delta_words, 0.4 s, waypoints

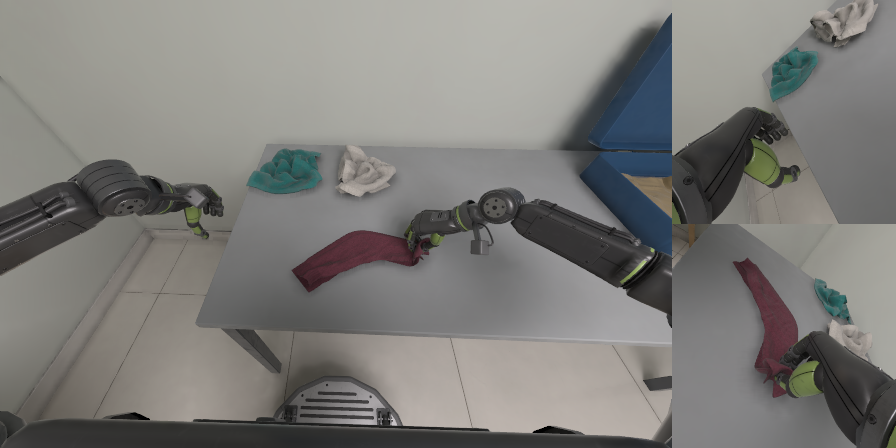R 216 533 364, -2 100 0, -90 -1 43, 0, tips 17 42 123, 21 57 126, 4 55 124, -13 51 121, -27 53 109. L -290 433 367, 0 100 0, -11 0 -99, 51, tips 15 -14 124, 21 -80 125, 4 -80 125, -13 -80 122, -28 -83 110. Base. Head 1 50. Camera 1332, 0 77 64, 100 0 0

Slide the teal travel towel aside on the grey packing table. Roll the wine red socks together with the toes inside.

R left 1 up 3 away 1 tipnear 1 ccw 1 tipright 3t500517493i499487495m500497499r500500500l500500500 L right 0 open 1t500500500i500501500m500500500r500500500l500500500 B500500500
